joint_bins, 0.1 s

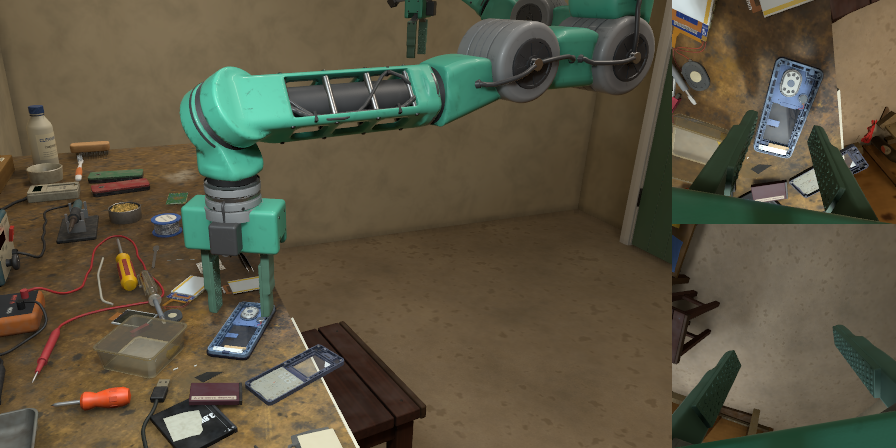R joints 25 -9 95 33 106 164 81, 444 -439 1006, 0 0 -100, 0 -100 0, 104. L joints 47 3 74 13 145 110 -160, 375 636 795, 0 -1 -100, -98 -22 0, 55. Torso joints 417. Base. Camera 32 1178 1160, 35 -86 -37, -93 -37 0

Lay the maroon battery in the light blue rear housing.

128 128 128 128 128 128 128 255 131 132 122 131 128 128 152 109 128 128 128 128
